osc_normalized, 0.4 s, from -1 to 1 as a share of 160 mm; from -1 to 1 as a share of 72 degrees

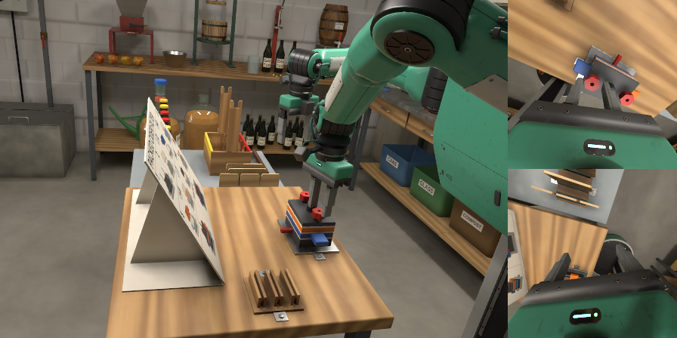R 387 -430 169, 0 0 -100, -87 -49 0, 90. L 394 -127 108, 0 1 -100, 36 -93 -1, 38. Camera 708 642 529, -18 -90 -39, -98 15 10

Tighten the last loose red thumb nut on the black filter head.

[0.000, 0.000, 0.000, 0.000, 0.000, 0.000, -0.63, 0.000, 0.000, -0.078, 0.000, -0.006, 0.285, 0.31]
